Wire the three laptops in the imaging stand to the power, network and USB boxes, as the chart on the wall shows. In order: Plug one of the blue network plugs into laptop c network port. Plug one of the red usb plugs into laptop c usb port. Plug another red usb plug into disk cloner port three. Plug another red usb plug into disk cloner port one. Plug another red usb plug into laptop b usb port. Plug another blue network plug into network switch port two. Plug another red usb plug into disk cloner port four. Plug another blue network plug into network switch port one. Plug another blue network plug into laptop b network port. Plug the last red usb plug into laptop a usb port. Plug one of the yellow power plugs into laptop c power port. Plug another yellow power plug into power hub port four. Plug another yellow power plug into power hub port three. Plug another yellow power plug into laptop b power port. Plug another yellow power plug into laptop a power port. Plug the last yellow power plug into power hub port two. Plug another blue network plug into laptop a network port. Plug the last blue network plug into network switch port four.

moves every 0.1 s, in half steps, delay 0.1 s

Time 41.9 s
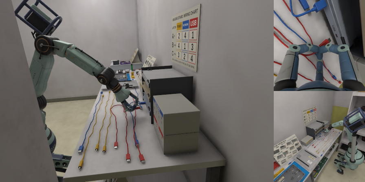C518 R493597468555583507550474418001t500491633i506503630m493505633e384502477

R518502500500500497500
hold
R500500500m508494494
hold
hold
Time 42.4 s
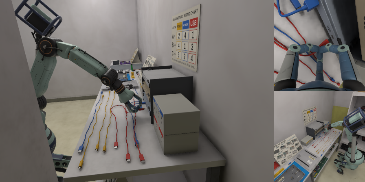C518 R498598467556582507550473417001t500491633i506503630m493506634e387504476

R504500501
R509498502
R510498503
R510498503
R510502500
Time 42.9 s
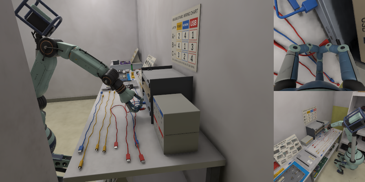C518 R499597468556582507550473417001t500491633i506503631m493505634e388504476

R510506498
R508508496
R507508495
R506502499
R506498502501502498500
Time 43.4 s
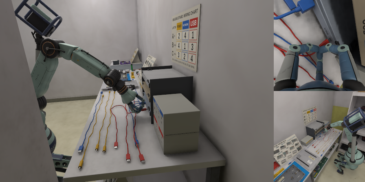C518 R501599467556582507550473417001t500491633i506503630m493505634e391506476

R507496504
R510498503501502498500t500507496i495497497m509494493
R513500503501502498500t500507495i494497496m510493492
R514500501t500508495
R516500503i494497496
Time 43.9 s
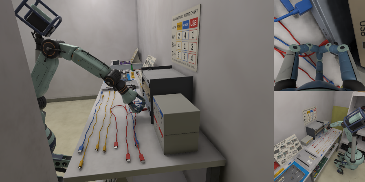C518 R503599468557582507548474416001t500490633i505503630m492505634e391506476

R517498501
hold
R513500500
hold
hold
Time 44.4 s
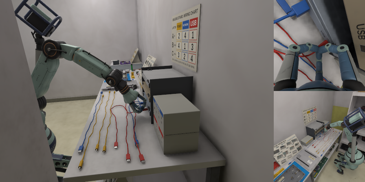C518 R504598468557582507548474416001t500490634i505502630m491504634e392507476

R494500501
R478496498t500505495i497499497m508497493
R457480496t500496498i505503500m499501497
R445462501500498500500t500489500i511507502m490505499
R449462530499488502500t500488501i512508502m488507501
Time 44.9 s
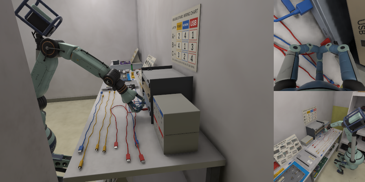C518 R500597468558581507548473416000t500491632i506503630m493504631e388504476

R461472566498474506500
R469480588498464509500
R470486600498456509500i502501501
R470488602496452507500
R472488604498450506500
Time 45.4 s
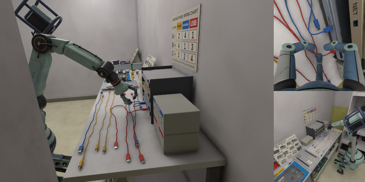C518 R488589485551584519568474431026t500479633i518511632m482511633e379499480

R473488605498448506500
R475490606501448506500
R483496608501448506500
R492500607500448503500
R503508609500446503500
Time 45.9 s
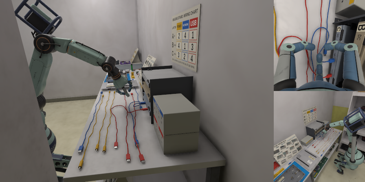C518 R481587514534587536593477470027t500479633i519511633m482511633e380500483

R511514610502448501500
R517518608503448500500
R519520606503450497500
R518520603504452495500
R518520601504454495500
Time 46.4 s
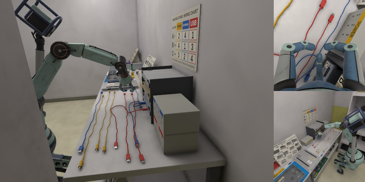C518 R483590543513587547596477517027t500479633i519511633m482511633e395510491

R517524592505458494500
R516528581505464494500
R513532563504472495500
R509538546501482498500
R505538525502492501500
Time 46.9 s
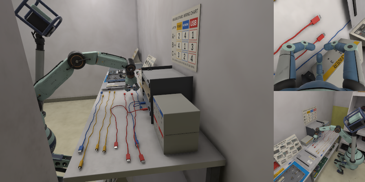C518 R487597567498586551582472549027t500479633i519511633m482511633e409527502

R502534510500496503500
R502518501
R500508500
R498500499500502500500
hold
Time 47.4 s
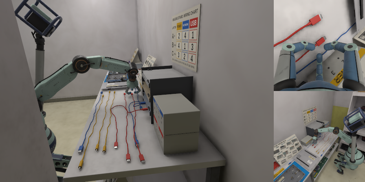C518 R487604570494586551580474553027t500479633i519511633m482511633e413532505

R500500500
Rt500505500i495497500m504497500
R499504502
R497506503t500505500m504497500
R497508503t500500499i498499498m502499499
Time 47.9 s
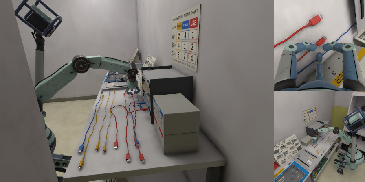C518 R487605570495586551581474553019t500483633i515509633m485509633e412532505

R497510503497502500500t500503498i495497497m505498497
R497510503t500500499i498499499m502499499
R497510503t500503499i495497498m504497498
R499510502t500504498i494496496m506496496
R499510502t500500501i500500501m500500501
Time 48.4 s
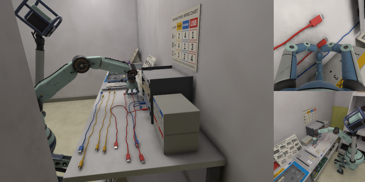C518 R487607571495586550581474552010t500486631i510506631m489506631e412532506

R497508500t500498502i504502503m497502503
R498508499
R500508500
R500510500
R500506500
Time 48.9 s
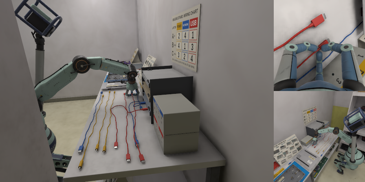C518 R486609571495586550581474552013t500485632i512507632m488507632e412533506

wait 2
R502508501t500504501i496498500m504497500
R502510501
Rt500504501i496497500
Rt500504500i499500500m504497500
Rt500500499i499499500m501500500
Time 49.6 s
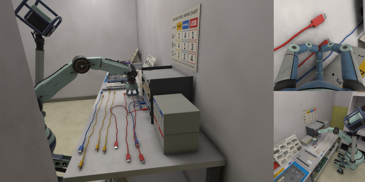C518 R486610571495587550581474552007t500489633i511506633m491505632e413533506

R500508500t500503498i495497497m504497497
R502502501t500504497i493496496m505496496
R500494500t500505497m506496495
R500482500i494497497m507496495
R500470500
